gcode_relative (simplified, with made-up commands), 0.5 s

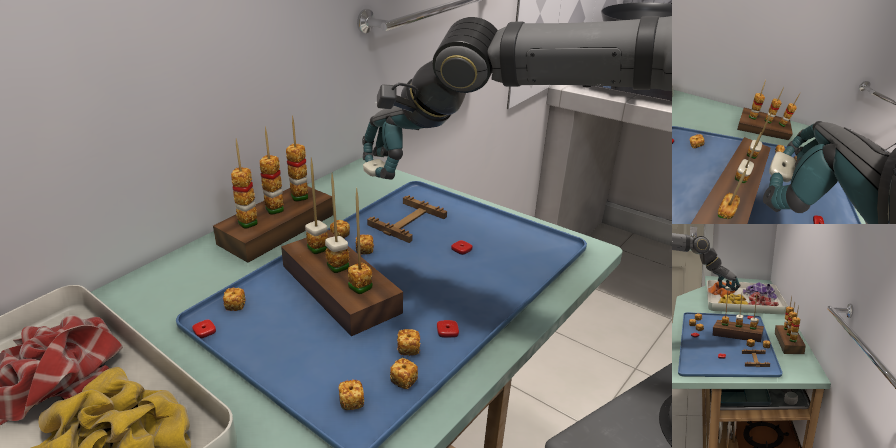R 481 224 213, 6 32 -95, 98 -22 -2, 14, tips 14 20 91, 15 56 92, 5 38 53. Base. Camera -141 634 578, 75 -42 -51, -51 -86 -5

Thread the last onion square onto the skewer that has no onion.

G91 G1 X-3.9 Y12.5 Z6.8 A0.4 B-0.9 C4.5 S0.0
M100 (thumb) -0.2 -4.9 1.9
M100 (index) -1.2 4.2 2.4
